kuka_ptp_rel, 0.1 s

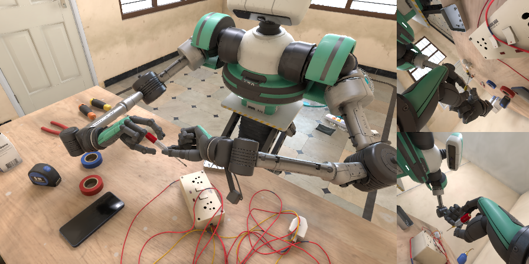R joints 66 21 -43 48 151 -109 -104, 502 -71 153, -31 88 -37, -47 20 86, 34, tips 15 23 124, 24 72 125, 6 72 126, -10 40 65, -21 38 60. L joints 65 41 -56 102 120 -60 -158, 490 -35 141, 48 -86 -19, 84 38 39, 1, tips 16 -35 124, 16 -57 125, 7 -45 63, -10 -43 56, -22 -41 51. Torso joints 236. Camera 804 295 562, -62 -47 -63, -61 79 1

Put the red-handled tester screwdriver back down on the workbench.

R: GRIP(34.6)
L: GRIP(0.0)
L: SET_thumb({thumb_x -0.4, thumb_y -1.5, thumb_z 0.1})
